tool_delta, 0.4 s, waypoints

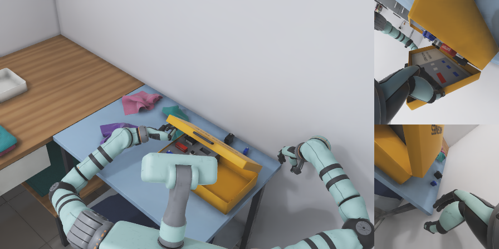R 422 1021 981, 16 98 11, -55 0 83, 37, tips 13 15 105, 17 64 106, 3 64 106. L 12 961 1116, 64 -19 74, -75 0 66, 0, tips 13 -32 104, 14 -41 105, 6 -37 54. Base. Camera 1910, 4 65 76, 100 -6 0

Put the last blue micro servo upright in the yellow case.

R527658515492500461501t500499500 L501500497500499500500t502481492i504519490m500500500 B500500500
